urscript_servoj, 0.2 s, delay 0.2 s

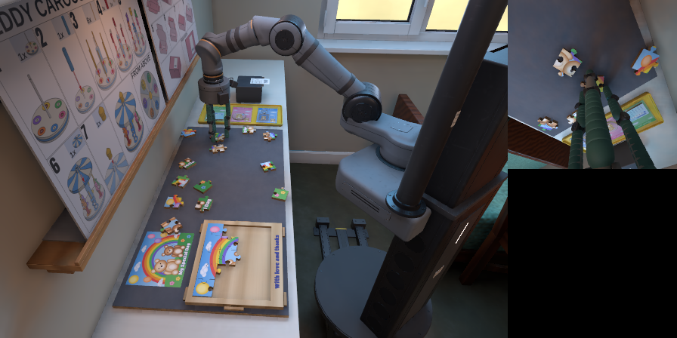R joints -11 -28 46 67 -23 81 -131, 568 318 30, -1 -1 -100, 55 84 -1, 46. Torso joints 581. Base. Camera -301 779 633, 64 -46 -61, -58 -82 1
servoj([-0.1899, -0.4931, 0.8025, 1.1617, -0.4001, 1.4059, -2.2781])
rq_move(164)
set_torso([0.581])
set_base([0.000, 0.000, 0.0000])

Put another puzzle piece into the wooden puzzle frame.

servoj([-0.2029, -0.4764, 0.7858, 1.1362, -0.4201, 1.4601, -2.3017])
rq_move(183)
set_base([0.000, 0.000, -0.0001])
